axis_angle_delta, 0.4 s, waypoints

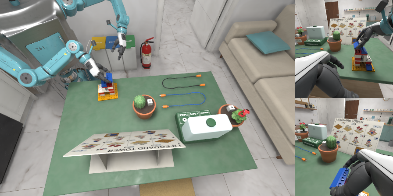R 547 144 146, 32 51 -80, 86 -52 1, 39, tips 17 10 124, 14 83 125, 6 45 63. L 410 301 134, -11 -61 -79, -98 17 0, 53, tips 16 -1 124, 16 -93 125, 6 -44 74. Base. Camera 1071 -59 756, -37 37 -85, 70 72 1

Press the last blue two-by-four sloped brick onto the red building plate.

right position: -0.1 -0.3 -1.9; rotation: -0.01 -0.14 -0.99 3.5; gripper: 2.4; thumb: 0.1 1.3 -0.1; index: 0.2 -1.1 -0.1; middle: 0.0 0.0 0.0
left position: 0.0 0.0 0.0; gripper: 5.3; thumb: 0.0 0.0 0.0; index: 0.0 0.0 0.0; middle: 0.0 0.0 0.0
base: 0.0 0.0 0.0
